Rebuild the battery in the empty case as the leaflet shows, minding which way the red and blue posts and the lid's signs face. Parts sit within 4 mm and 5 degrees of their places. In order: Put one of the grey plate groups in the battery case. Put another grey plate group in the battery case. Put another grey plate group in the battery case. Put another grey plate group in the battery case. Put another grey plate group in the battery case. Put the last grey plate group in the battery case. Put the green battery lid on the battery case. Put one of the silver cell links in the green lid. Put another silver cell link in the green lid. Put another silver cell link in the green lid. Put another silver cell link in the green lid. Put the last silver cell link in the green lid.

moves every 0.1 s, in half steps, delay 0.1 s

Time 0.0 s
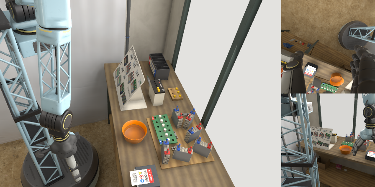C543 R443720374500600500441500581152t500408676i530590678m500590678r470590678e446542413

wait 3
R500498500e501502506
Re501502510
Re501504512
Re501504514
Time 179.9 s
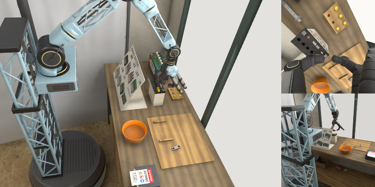C543 R567747537503600498587496451019t500478658i530622660m500520660r470618663e491589527

R517524376498524501500
R516532378498524501500r500508493
R516538378497524499500r500503497
R517544376499522498500
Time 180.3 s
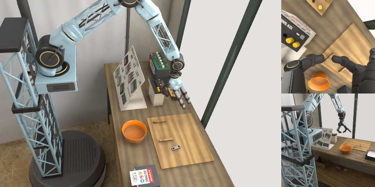C543 R571751510502600497577496436019t500478658i530624657m500520660r470624658e497592515

R516546380499522498500
R516546380499522498500
R516546380499522498500
R516546378500524500500
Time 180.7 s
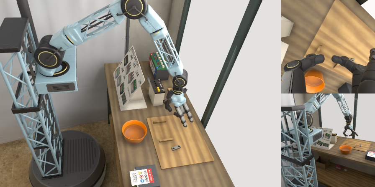C543 R574761485503600497566496425019t500478658i530624657m500520660r470625657e504600502

R514546379498524501500
R515544383497522499500
R515544389499522496500
R514540404499518498500
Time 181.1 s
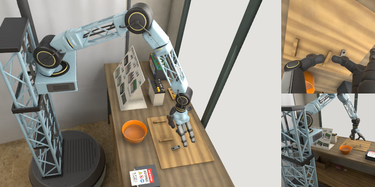C543 R577771459501600496552496415019t500478658i530624657m500520660r470625657e510611489

R510538425499514498500
R506528456499508498500
R503520478499504498500
hold
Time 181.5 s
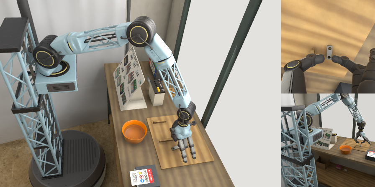C543 R580779443502600496542496409019t500478658i530625657m500520660r470625657e513620479

R499502498
hold
hold
hold
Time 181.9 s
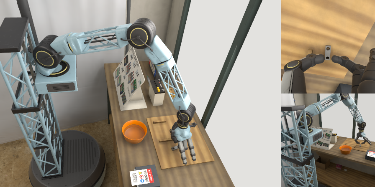C543 R580780442502600496542495409019t500478658i530625657m500520660r470625657e513621478

hold
hold
R499508498
R499516496
R499524496
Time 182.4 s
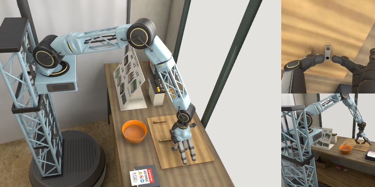C543 R579781442502600496542495409019t500478658i530625657m500520660r470625657e513622478

R499526496
R499524496
R499516498
R500508500
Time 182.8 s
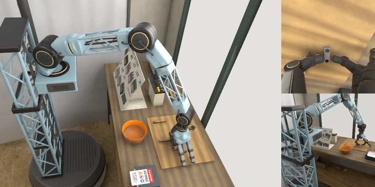C543 R579786441502600496542495409019t500478658i530625657m500520660r470625657e514626477

hold
hold
R498500501t500502500m500498500
Rt500505500m500495500
R500502500
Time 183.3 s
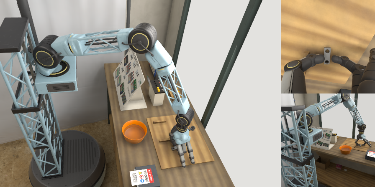C543 R579787441502600496542495409018t500478658i530625657m500519660r470625657e515626477

Rt500504500m500495500
Rt500499499i500499501m500499499r500499501
Rt500501499i500495505m500497498r500494505
Rt500501498i500493506r500493506
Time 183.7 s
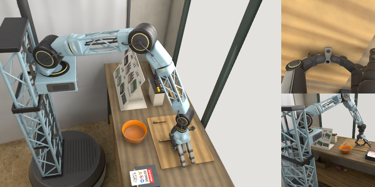C543 R579787441502600496542495409012t500481658i530624657m500516660r470624657e515627477

Rt500503499i500493506m500496498r500492506
Ri500492506r500492506
Ri500492506r500492506
Ri500492506r500492505
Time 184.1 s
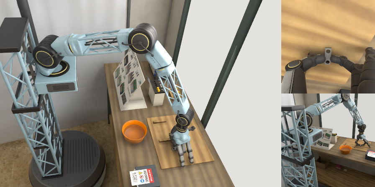C543 R579787441502600496542495409012t500481658i530615665m500516660r470615665e515627477

R498498501i500492505r500492505
R499486503i500495503r500492505
R500470506m500495498r500492504
R498454524498496501500i500496502r500494503
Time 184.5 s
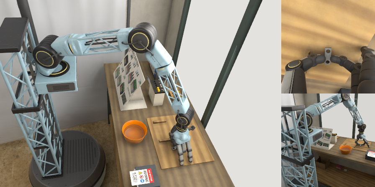C543 R579785441502600496542495409012t500481658i530607671m500516660r470605671e514626477

R495444546498490501500
R490442577500484500500
R489444599500480500500t500503498i500496502
R487448612501476502500e476442555
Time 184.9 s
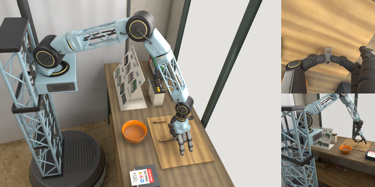C543 R578774453503600495549494413011t500481658i530603672m500516660r470600673e511615484

R486448619501474502500
R486450619501474502500
R485450617501476502500
R486450619501476502500
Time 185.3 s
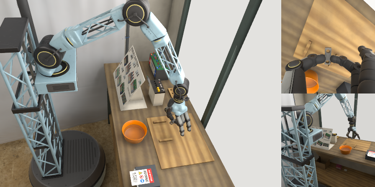C543 R575763478503600496564495424011t500481658i530600674m500516660r470600673e506603496

R486450619501474502500
R486450619503474501500
R486452619503474501500
R485456617501474502500
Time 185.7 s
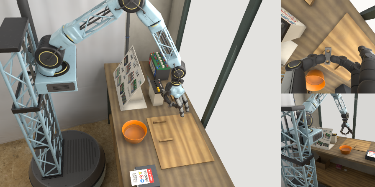C543 R572753503504600497578495437011t500481658i530600674m500516660r470600673e499594509

R486460621501474502500
R486470625500474500500
R484480626500474500500
R484490626500474500500
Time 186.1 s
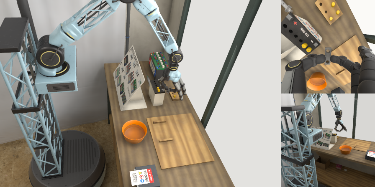C543 R569746529504600498588495453011t500481658i530600674m500516660r470600673e492588521

R486496627501474502500
R484500628503474501500
R482500627502472499500
R484500626500472500500
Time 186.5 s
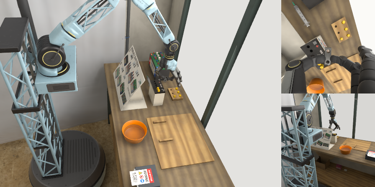C543 R565745556504600499596496471011t500481658i530600674m500516660r470600673e489589534

R484500628500472500500
R485502630502472499500
R484504626502474499500
R484506626502474499500
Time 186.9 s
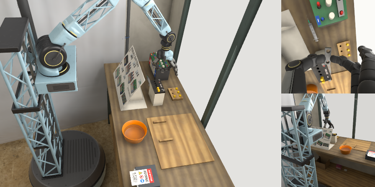C543 R562745583504600499600496491011t500481658i530600674m500516660r470600673e487593546

R484510628501472497500
R485512623499474498500
R484512613500476500500
R487516593502480499500
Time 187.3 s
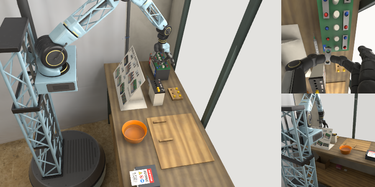C543 R559747610505600500599496511011t500481658i530600674m500516660r470600673e486600558

R491522566502486499500
R498522537501492497500
R499520515
R499512503
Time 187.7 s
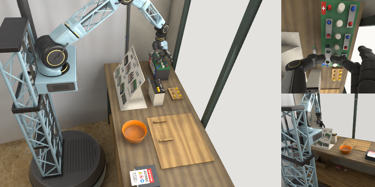C543 R557752622505600500598495520011t500481658i530600674m500516660r470600673e486608566

R499504498
hold
hold
hold
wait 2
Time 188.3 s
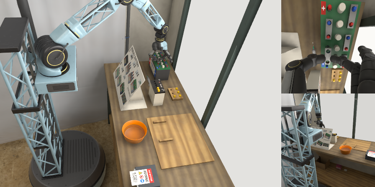C543 R557753622505600501598495520011t500481658i530600674m500516660r470600673e486608566

R501502502
R499504503
R499508503
R499510503
R500514500
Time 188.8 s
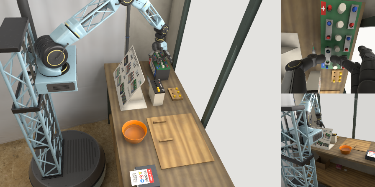C543 R557754623505600501598495520011t500481658i530600674m500516660r470600673e486609567

R500516500
R500514500
R500512500
R500508500
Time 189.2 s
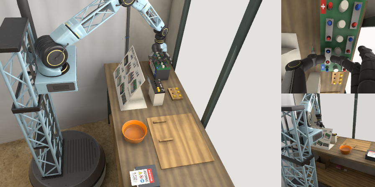C543 R557757623505600501598495520011t500481658i530600674m500516660r470600673e487611568

R500506500t500503499m500497499
Rt500501500m500499500
Rt500499500m500501500
hold
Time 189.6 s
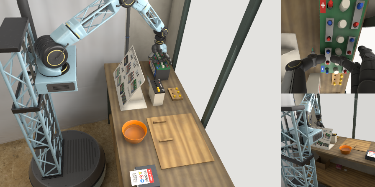C543 R557759623505600501598495520011t500481658i530600674m500516660r470600673e487612568

Rt500498500m500501500
Rt500498500i500510494m500503500r500510494
Ri500516490r500517490
Ri500516489r500518488
Ri500514490r500514490
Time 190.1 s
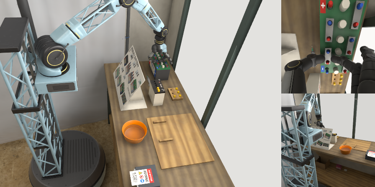C543 R557759623505600501598495520016t500479658i530608669m500518660r470609668e487612568

Ri500510492r500508493
Rr500505496
Ri500503497
Rr500502499
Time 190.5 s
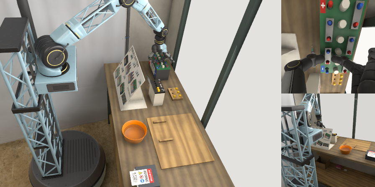C543 R557759623505600501598495520017t500479658i530623659m500519660r470623658e487612568

R500498500i500501499
R500486500
R500468500t500498500m500502500
R499440498499500503500t500495500m500505500r500502498
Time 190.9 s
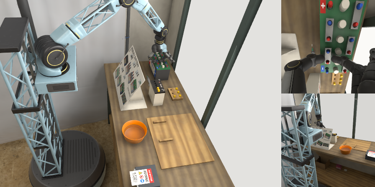C543 R557758623505600501598495520017t500479658i530624657m500519660r470623658e487612568

R499418498498500505500t500492500m500508500r500502498
R502410499498500507500t500490500m500510500
R503418501500500506500t500490500m500510500
R501440502500500506500r500503497
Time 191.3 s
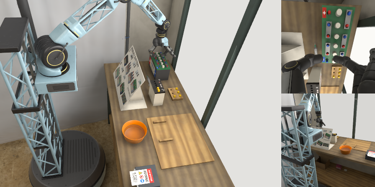C543 R557743623503600500598497520031t500472658i530624657m500526660r470623659e484604564

R500464500
R500486500
hold
R500498500
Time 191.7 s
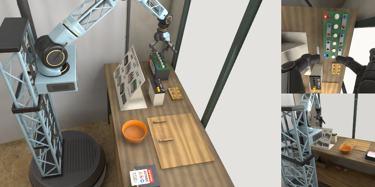C543 R557734623500600500598500520044t500465658i530624657m500533660r470623659e483600562

hold
hold
hold
hold
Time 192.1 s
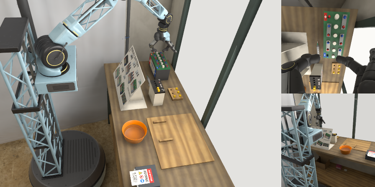C543 R557734623500600500598500520045t500465658i530624657m500533660r470623659e483600562

hold
hold
hold
hold
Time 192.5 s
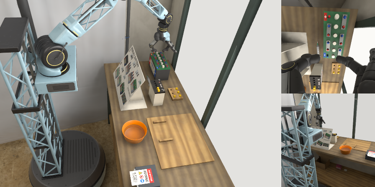C543 R557734623500600500598500520045t500465658i530624657m500533660r470623659e483600562

done
